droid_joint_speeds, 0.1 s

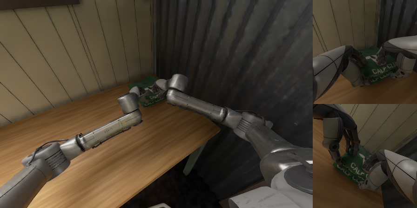R joints 38 43 -44 106 24 -60 41, 719 -181 73, 24 3 -97, 91 33 23, 46, tips 13 20 134, 25 82 135, 6 82 136, -11 83 132. L joints 49 19 -62 93 1 -61 105, 709 -101 82, 28 -54 -79, -96 -20 -21, 46, tips 14 -20 134, 25 -82 135, 7 -82 135, -11 -82 131. Torso joints 693. Base. Head -14 45. Camera 135 -21 594, 69 -17 -71, -25 -97 0

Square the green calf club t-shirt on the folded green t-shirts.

[0.03, -0.05, 0.04, 0.14, -0.22, -0.30, 0.19, 0.55, 0.000, 0.000, 0.000, 0.000, 0.000, 0.000, 0.000, 0.000, 0.000, 0.000, 0.000, 0.000, 0.10, 0.20, 0.02, 0.25, 0.31, -0.02, -0.25, 0.55, 0.001, 0.012, 0.000, 0.000, 0.000, 0.000, 0.000, 0.000, 0.000, 0.000, 0.000, 0.000, 0.000, 0.000, 0.000, 0.00, 0.00, 0.00]
